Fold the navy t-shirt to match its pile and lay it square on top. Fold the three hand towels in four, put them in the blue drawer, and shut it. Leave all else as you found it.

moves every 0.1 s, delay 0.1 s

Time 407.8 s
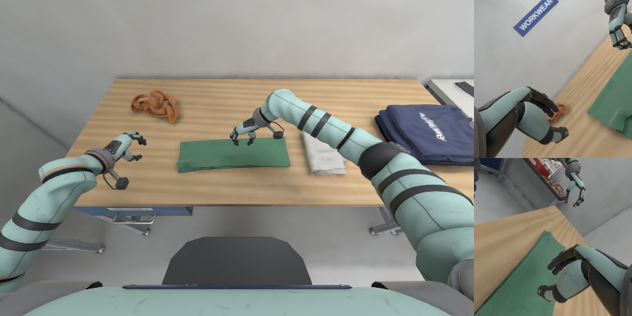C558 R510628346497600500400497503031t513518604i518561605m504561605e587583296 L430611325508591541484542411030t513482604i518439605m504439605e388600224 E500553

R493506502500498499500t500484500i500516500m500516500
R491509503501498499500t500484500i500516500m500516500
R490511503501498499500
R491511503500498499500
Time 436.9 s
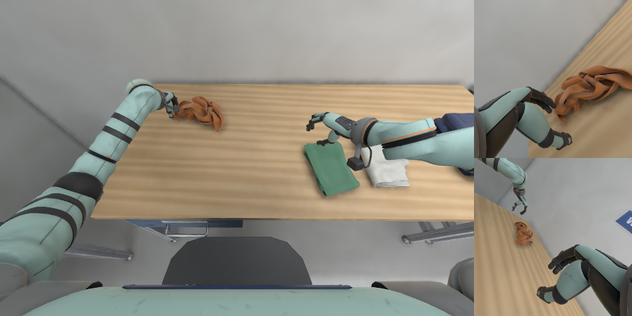C558 R560596328483594530453466581035t513516604i518563605m503563605e636538254 L442621380500599514499514401049t513491604i518430605m504430605e413595284 E500553

L521499500500491500500t500497500i500501500m500501500
L526500501500488500500t500493499i500504499m500502499
L528499501500487500500t500499500i500501500m500501500
L529499501500487500500t500494500i500505500m500503500
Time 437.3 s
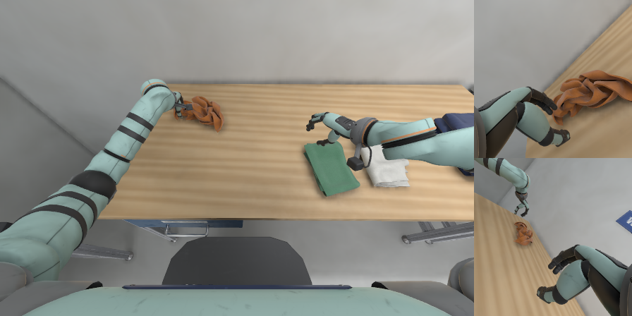C558 R560596328483594530453466581035t513516604i518563605m503563605e636538254 L450621380498599513513514402039t513486604i518434605m504434605e421596286 E500553

L529499500501487500500t500502500i500500501m500501500
L528499500501487500500i500499500
L528499501500487500500
L528499501500487500500
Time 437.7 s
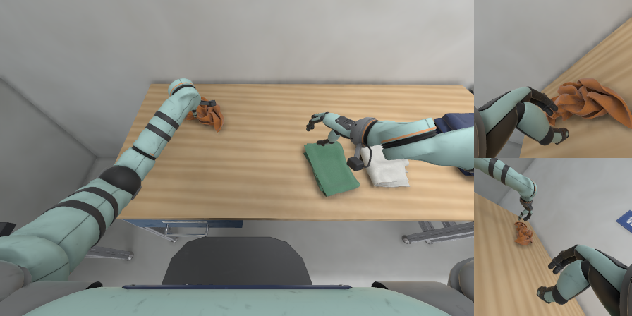C558 R560596328483594530453466581035t513516604i518563605m503563605e635538254 L463621381496599513532514406035t513484604i518436606m504436605e435597290 E500553

L529499501500487500500
L528499501500487501500
L528499500500488501500
L527499500501488500500
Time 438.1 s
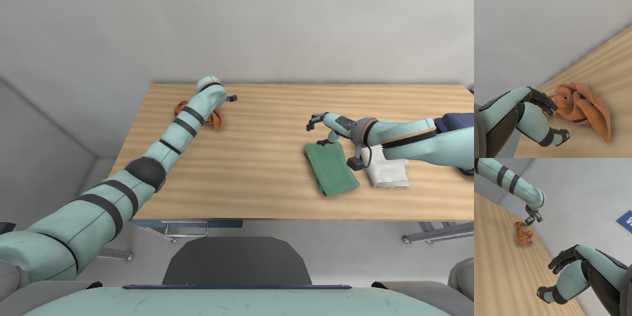C558 R560596328483594530453466581035t513516604i518563605m503563605e635538254 L475622382493599511550514415038t513486604i518435605m504436605e451593293 E500553

L521499500501490500500
L515498500500493500500e517480507
L507498499e507487506
hold
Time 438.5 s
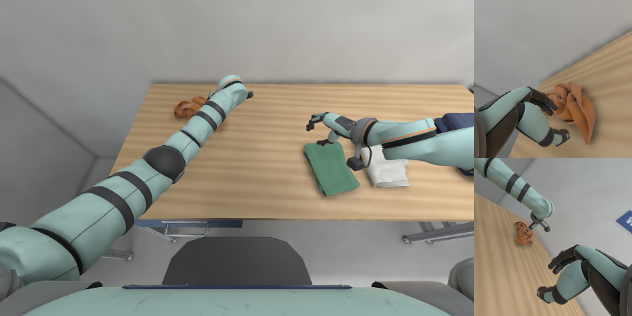C558 R560596328483594530453466581035t513516604i518563605m503563605e635538254 L485622383491599511563514423038t513486604i518435605m504436605e463585296 E500553

hold
hold
L499498499
hold
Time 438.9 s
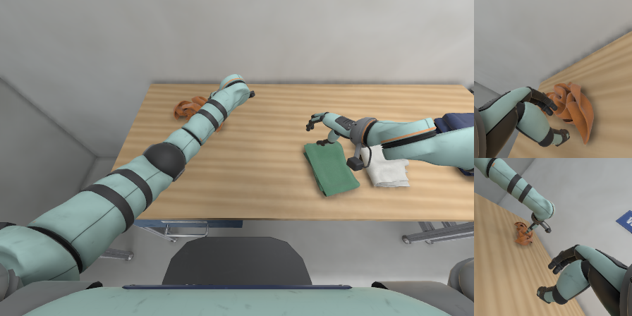C558 R560596328483594530453466581035t513516604i518563605m503563605e635538254 L486622383491599510563514424038t513486604i518435605m504436605e463584297 E500553

R499501499 L499501499e504502499
R499509499e502518500 L499509499e510514497
R499518500e503531500 L500519499e513526495
R499523500e503535500 L500524499e514532495
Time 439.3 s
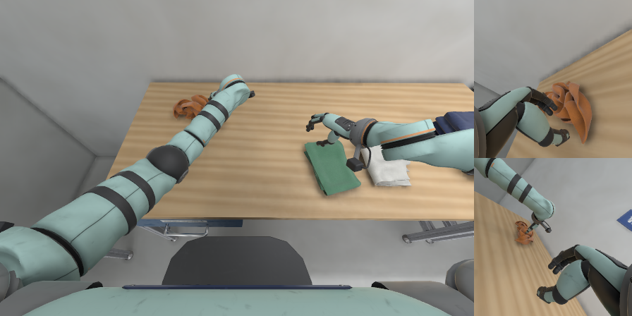C558 R560597327483594530453466581035t513516604i518563605m503563605e636539254 L486623382491599510563514423038t513486604i518435605m504436605e465584295 E500553

R499522500500500500500e503534500 L499523499500500500500e514532495
R499519499e502530500 L498519499e515530494
R498512498e502524499 L498511498e516528495
R499502497e502515498 L499501498e515517496
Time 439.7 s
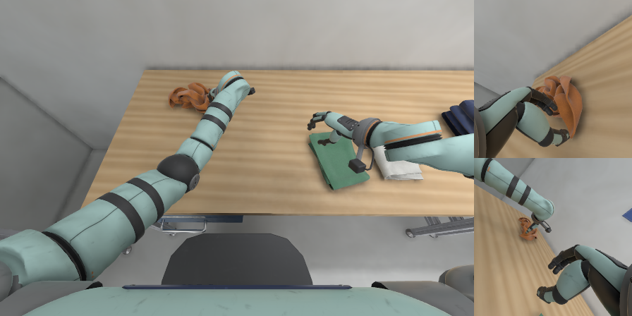C560 R560596322483594529453466582035t513516604i518563605m503563605e637543248 L486623377491599510563513423038t513486604i518435605m504436605e471588287 E500553

Le509504498
L500496498501499500500
L499498498
hold
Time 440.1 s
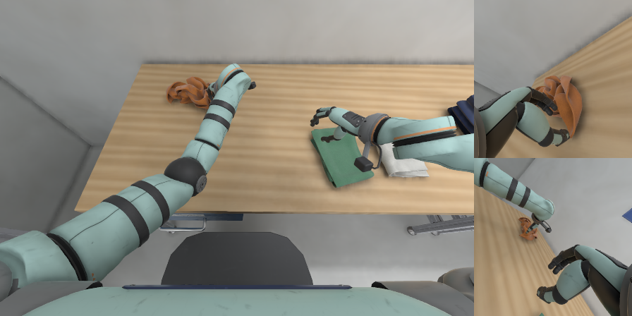C561 R560593320483594530453466581035t513516604i518563605m503563605e637543246 L486619376491599510563514424038t513486604i518435605m504436605e475590284 E500553

hold
L498502500500501500500
L498505501500502500500
L498508501500503500500e490501504
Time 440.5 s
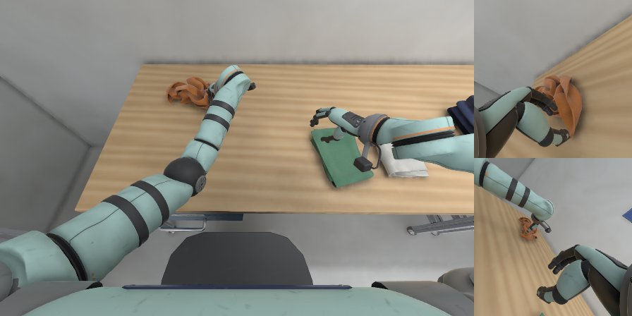C561 R560594321483594529453466581035t513516604i518563605m503563605e637544246 L485620376491599510563514423038t513486604i518435605m504436605e475590284 E500553

L498511501500504499500e486502505
L497513501499504499500e486502505
L497513501499503499500e488501505
L498513500e490500504
